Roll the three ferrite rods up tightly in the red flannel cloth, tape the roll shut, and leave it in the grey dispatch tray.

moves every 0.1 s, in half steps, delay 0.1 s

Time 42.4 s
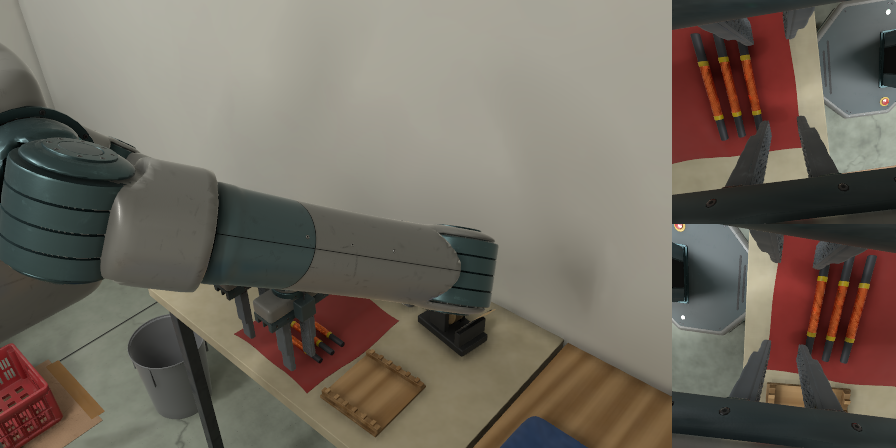C536 R466724452500600500573500568036e522626396 L446724474500600500427500432036e377655522

R498540500 L498542500
R498526500 L498524500500500498500
R498512498502500498495 L498510500500500498495
R500504500 L500504502
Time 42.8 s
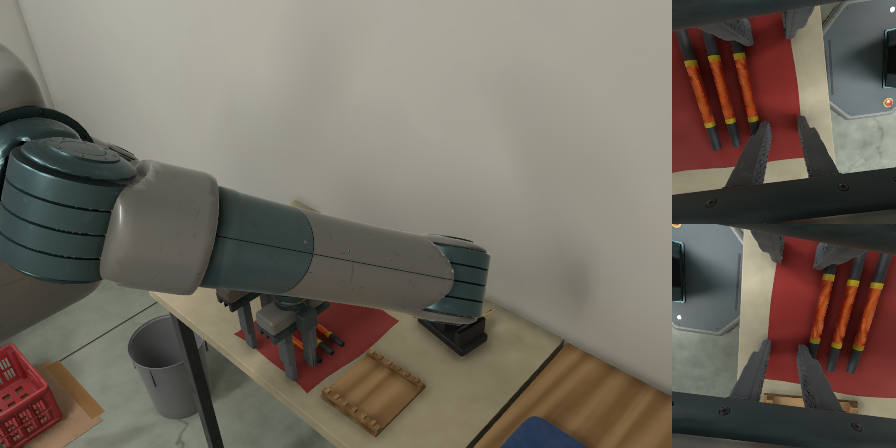C536 R467730452500600500573500569036e520630396 L446730474500600500427500432036e375657520

R502504502500500500494 L503504505500500500494
R506504503500500500494 L505504505
R507504505 L505504507500498500495
R507504505500500500495 L505504507
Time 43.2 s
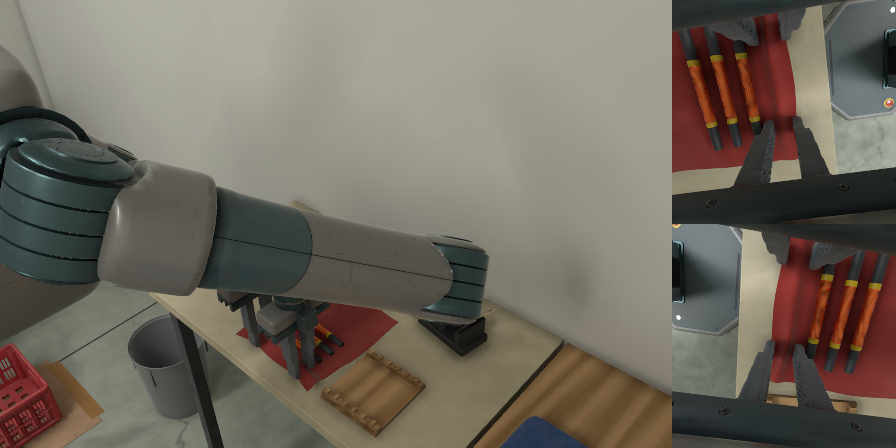C536 R467730453500600500572500569025e520630396 L447730474500600500427500432021e376657520

L505504507500500498495
R505504505500500500495 L505504507
R505504505 L503504507500500500495
R507504505500500498495 L503504507
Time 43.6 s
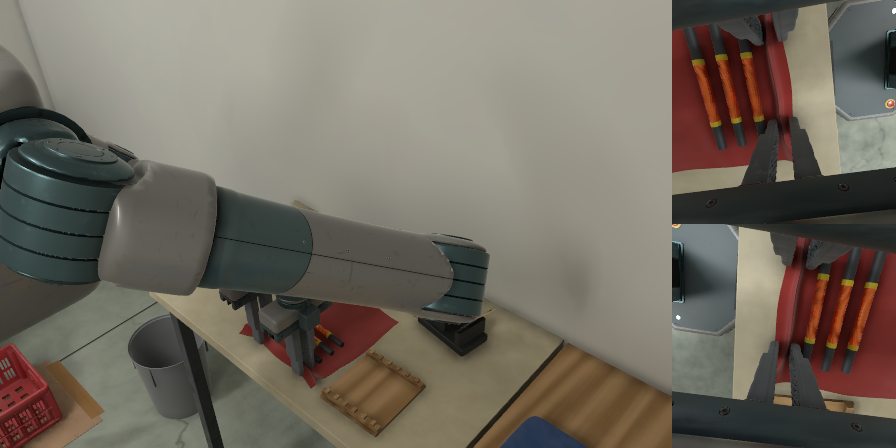C536 R468730454499600500572501569015e520630396 L448730475500600500427500431011e376657520

R507504505 L503504507500500500497
R508504503500500498497 L505504507
R508504503 L505504507502500498497
R508504503500500500497 L505504507
